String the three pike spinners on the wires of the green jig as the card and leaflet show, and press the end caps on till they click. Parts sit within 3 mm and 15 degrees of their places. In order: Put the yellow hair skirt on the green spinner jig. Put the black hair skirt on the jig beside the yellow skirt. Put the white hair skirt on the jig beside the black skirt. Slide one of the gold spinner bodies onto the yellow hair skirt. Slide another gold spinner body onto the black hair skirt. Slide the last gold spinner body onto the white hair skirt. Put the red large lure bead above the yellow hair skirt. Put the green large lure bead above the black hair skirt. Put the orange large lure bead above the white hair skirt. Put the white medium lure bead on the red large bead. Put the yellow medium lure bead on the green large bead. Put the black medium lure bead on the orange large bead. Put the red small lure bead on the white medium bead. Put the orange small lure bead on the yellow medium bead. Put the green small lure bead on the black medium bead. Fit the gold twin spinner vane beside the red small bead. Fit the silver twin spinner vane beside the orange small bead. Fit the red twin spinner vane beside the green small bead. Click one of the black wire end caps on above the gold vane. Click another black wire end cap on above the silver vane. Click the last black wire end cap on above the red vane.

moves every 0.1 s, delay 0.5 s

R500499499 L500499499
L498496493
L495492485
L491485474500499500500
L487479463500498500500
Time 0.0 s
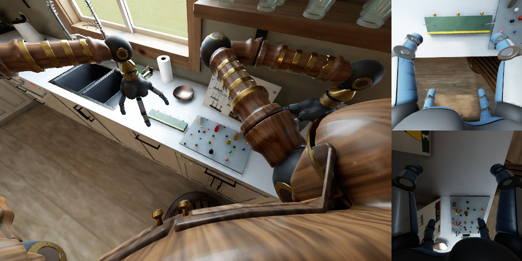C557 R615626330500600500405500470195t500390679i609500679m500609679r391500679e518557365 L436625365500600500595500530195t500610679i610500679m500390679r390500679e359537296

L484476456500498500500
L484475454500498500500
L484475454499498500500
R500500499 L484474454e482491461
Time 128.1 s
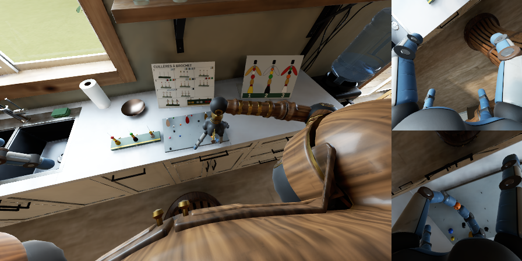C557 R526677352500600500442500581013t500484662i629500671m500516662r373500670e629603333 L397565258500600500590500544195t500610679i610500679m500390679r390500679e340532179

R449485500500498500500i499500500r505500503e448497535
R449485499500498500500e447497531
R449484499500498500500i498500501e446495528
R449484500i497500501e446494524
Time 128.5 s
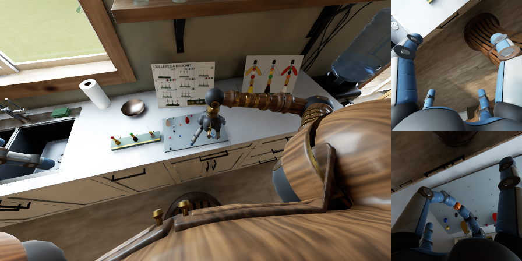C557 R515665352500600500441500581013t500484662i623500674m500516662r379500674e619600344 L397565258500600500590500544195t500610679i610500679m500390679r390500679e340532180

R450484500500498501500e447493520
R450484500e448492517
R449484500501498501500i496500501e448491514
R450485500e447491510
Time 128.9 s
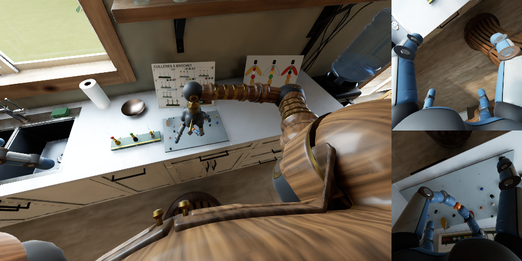C557 R492658352501600500439501579013t500484662i622500675m500516662r384500677e595598358 L397565258500600500590500544195t500610679i610500679m500390679r390500679e341532179

R451485500500498501500e449490507
R453485501e453488505
R456487501501499501500e457488503
R461490500501499502500e462491500
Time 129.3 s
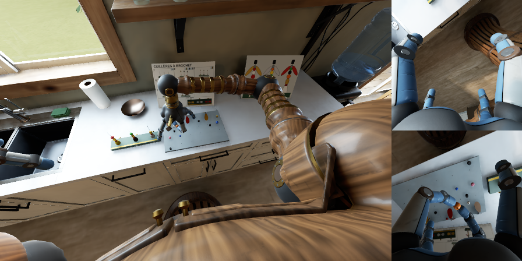C557 R469651353501600500436501577013t500484662i618500676m500516662r384500677e571594366 L397565258500600500590500544195t500610679i610500679m500390679r390500679e341532179

R467494500
R473498500501499501500
R480503500
R487506500501499501500
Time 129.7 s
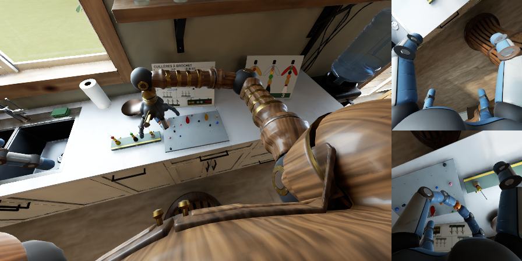C557 R447645353501600499435501576013t500484662i615500677m500516662r384500677e549588368 L398565258500600500590500544195t500610679i610500679m500390679r390500679e341532179

R495507500
R501505499
R503502500
R502500500
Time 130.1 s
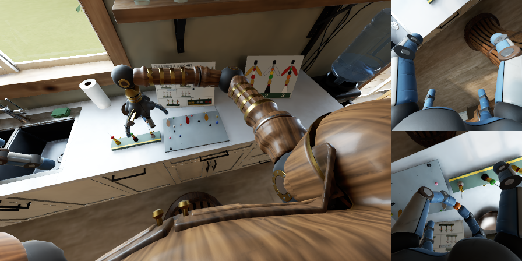C557 R434644353501600500434501575013t500484662i615500677m500516662r384500677e536587367 L398565258500600500590500544195t500610679i610500679m500390679r390500679e342532179

hold
hold
R501504499
R502509499
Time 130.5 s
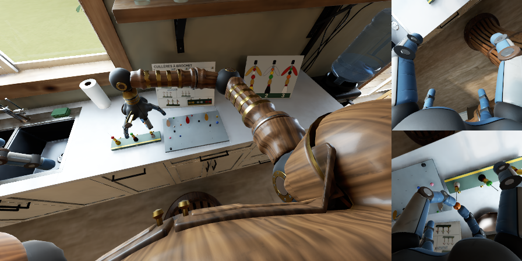C557 R433647354500600500434500575013t500484662i615500677m500516662r384500677e535588367 L398565258500600500590500544195t500610679i610500679m500390679r390500679e341532179

R502511499
R501514499e500505499
R501524499e500509498
R502531499e501515496
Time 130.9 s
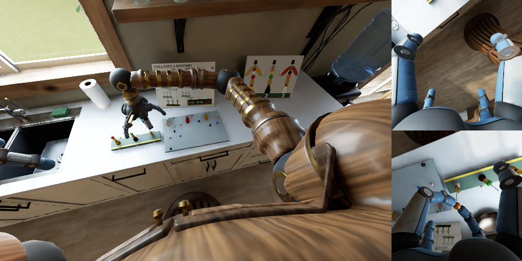C557 R433648354500600500433500575013t500484662i615500677m500516662r384500677e535589367 L398565258500600500590500544195t500610679i610500679m500390679r390500679e341532179

R502528499
R501520499
R501510499
hold
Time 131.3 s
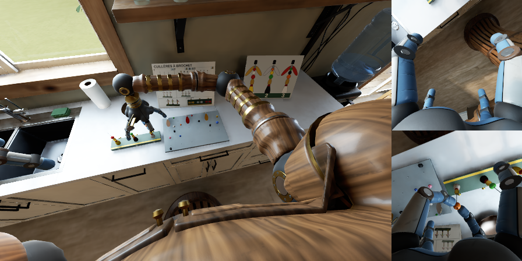C557 R433655354500600500434500575013t500484662i615500677m500516662r384500677e536592366 L398565258500600500590500544195t500610679i610500679m500390679r390500679e341532179

hold
hold
hold
Rt500502499m499497498
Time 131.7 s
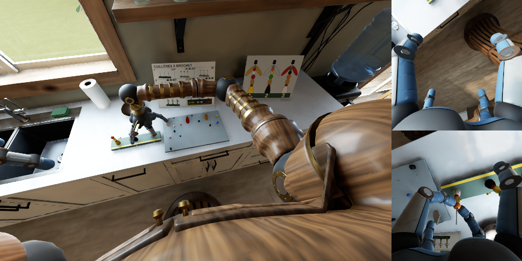C557 R433665353501600500433500575013t500484662i615500677m500516662r384500677e536597364 L398565258500600500590500544195t500610679i610500679m500390679r390500679e341532179

Rt500501500m500499500
Rt500499500m500501500
Rt500498500m500502500
Rt500497500m500503500
Ri502500499r498500499
Rt500498500i506500498m500502500r494500497
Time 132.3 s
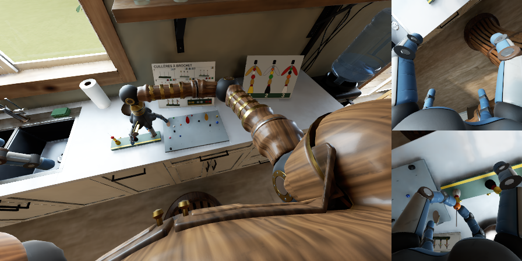C557 R433665353500600500433500575014t500483662i615500677m500517662r384500677e536597364 L398565258500600500590500544195t500610679i610500679m500390679r390500679e341532179

Ri518500491r483500491
R502494500t500499500i520500489m500501500r480500489
R502484500i518500488r482500488
R501473499i514500489r487500490
R501466499i510500492r490500492e497481505
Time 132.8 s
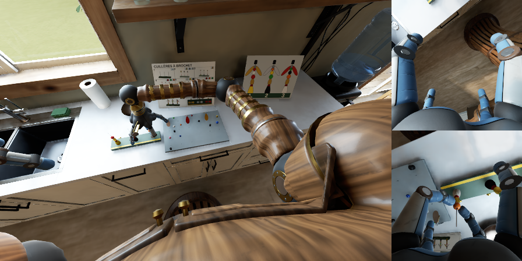C557 R433665353500600500433500575020t500480662i616500676m500520662r384500677e536597364 L398565258500600500590500544195t500610679i610500679m500390679r390500679e341532179

R502465500r493500494
R503470501i504500497
R505476502499496500500r499500499
R509482504499490500500r496500496
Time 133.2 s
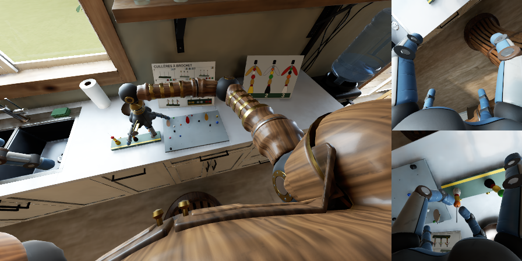C557 R433660353500600500434500575022t500479662i637500665m500521662r363500665e536595365 L398565258500600500590500544195t500610679i610500679m500390679r390500679e341532179

R513488507500485500500r495500496
R516495509500483500500e511493503
R516500509500482500500e513494503
R516504509500482500500r500500499e514498502
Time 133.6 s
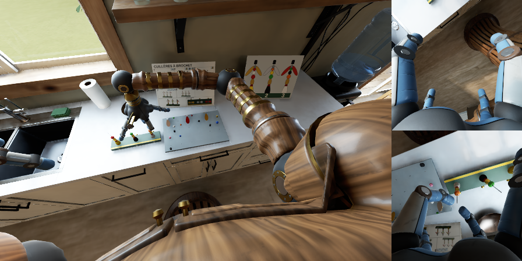C557 R433647354500600500433500574022t500479662i646500658m500521663r357500661e537588367 L398565258500600500590500544195t500610679i610500679m500390679r390500679e341532179

R516506509500482500500e513501501
R515507508500482500500e513500501
R515507508500482500500r499500500
R515508508500482500500
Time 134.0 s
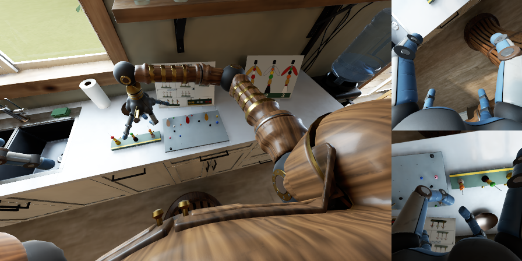C557 R439643357500600500417500556022t500479662i646500657m500521663r354500658e543585369 L398565258500600500590500544195t500610679i610500679m500390679r390500679e341532179

R515509508500482500500
R515509508500482500500
R514509507500483500500
R514510507501483500500
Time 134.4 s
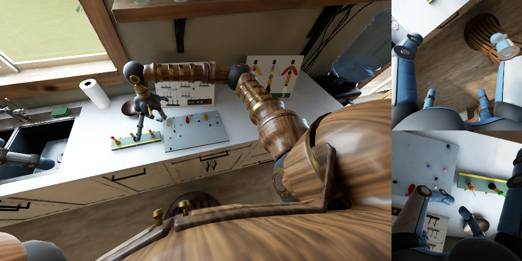C557 R445646361500600500405500530022t500479662i646500657m500521663r355500657e550585369 L398565258500600500590500544195t500610679i610500679m500390679r390500679e341532179

R514510508501482500500e511498500
R514510508500482500500
R513510507500482500500
R513511506500482500500
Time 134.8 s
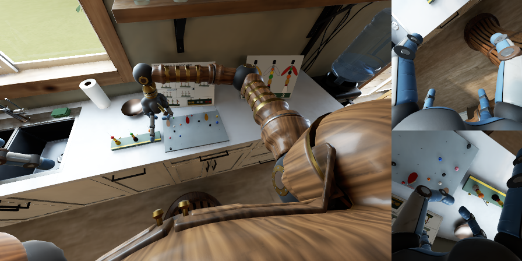C557 R451650365500600499400500502022t500479662i646500657m500521663r354500658e556586369 L398565258500600500590500544195t500610679i610500679m500390679r390500679e341532179

R513511507500483500500
R513511507500483500500
R512512506500483500500e507499500
R510513505500486500500
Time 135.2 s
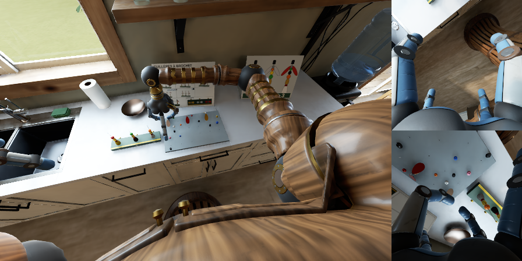C557 R456655369500600500403500474022t500479662i646500657m500521663r354500658e561587369 L398565258500600500590500544195t500610679i610500679m500390679r390500679e341532179

R507512503501491500500
R504510501501496500500
R502506500
hold
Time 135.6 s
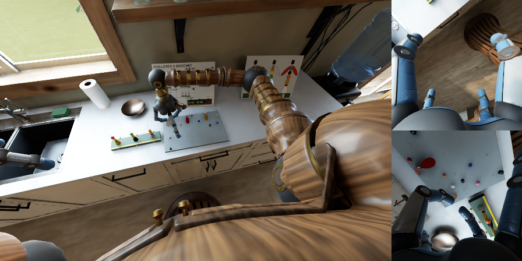C557 R462660372500600500414500449022t500479662i646500657m500521663r354500658e566587368 L398565258500600500590500544195t500610679i610500679m500390679r390500679e341532179

hold
hold
hold
hold
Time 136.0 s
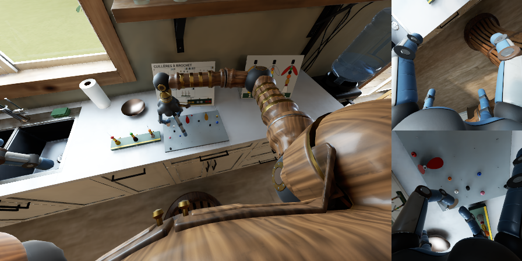C557 R464665374500600500421500439022t500479662i646500657m500521663r354500658e567588368 L398565258500600500590500544195t500610679i610500679m500390679r390500679e341532179

R502507499
R502516499
R502524500
R502528500
R501525499e498513496
R501520499e498509497
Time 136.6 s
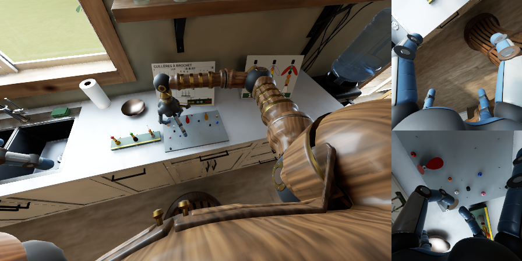C557 R464666374500600500421501439022t500479662i646500657m500521663r354500658e567589368 L398565258500600500590500544195t500610679i610500679m500390679r390500679e341532179

R501515499e498506498
R501511499
R501505500
hold
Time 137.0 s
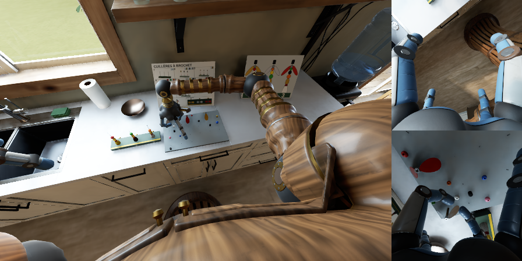C557 R464677374501600500421500439022t500479662i646500657m500521663r354500658e567595366 L398565258500600500590500544195t500610679i610500679m500390679r390500679e341532179

Rt500499501m500501501
hold
hold
Rt500504501m500496501
